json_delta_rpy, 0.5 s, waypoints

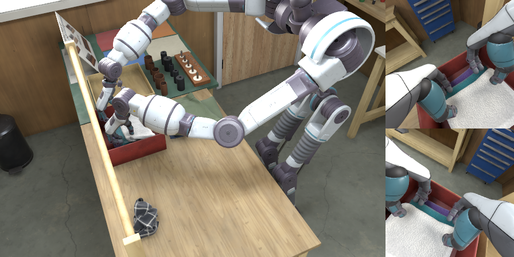R 833 -292 89, -35 11 -93, 93 13 -34, 38, tips 21 29 153, 30 87 155, 6 88 154. L 822 -159 88, -35 -14 -93, -94 5 35, 39, tips 22 -28 153, 29 -88 154, 6 -87 155. Base. Camera 868 1005 1221, -22 -67 -71, -94 35 -4

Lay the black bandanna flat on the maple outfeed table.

{"right": {"position": {"x": -18.7, "y": 8.5, "z": 133.2}, "rotation": {"roll": -0.4, "pitch": -17.1, "yaw": 0.5}, "grip": 0.33, "thumb": {"thumb_x": -0.2, "thumb_y": -0.5, "thumb_z": -0.2}, "index": {"index_x": 0.0, "index_y": -0.2, "index_z": -0.2}, "middle": {"middle_x": 0.0, "middle_y": -0.5, "middle_z": 0.0}}, "left": {"position": {"x": -16.8, "y": 15.2, "z": 131.6}, "rotation": {"roll": 1.6, "pitch": -17.3, "yaw": 0.3}, "thumb": {"thumb_x": 0.1, "thumb_y": 0.6, "thumb_z": -0.1}, "index": {"index_x": -0.1, "index_y": 0.1, "index_z": -0.4}, "middle": {"middle_x": 0.0, "middle_y": 0.1, "middle_z": 0.0}}}
